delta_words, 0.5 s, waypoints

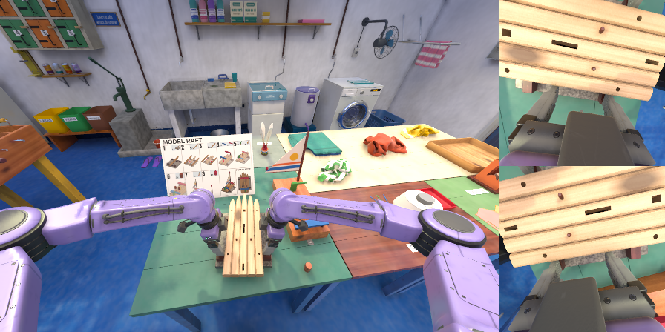R 60 591 301, -21 98 0, -1 0 100, 84. L -101 591 298, 20 98 0, 1 0 -100, 85. Base. Head -2 39. Camera 655, 0 63 77, 100 0 0

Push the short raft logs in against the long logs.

R right 20 up 41 away 4 ccw 1 L left 22 up 32 near 3 tipaway 1 ccw 3 tipright 4 B500500500
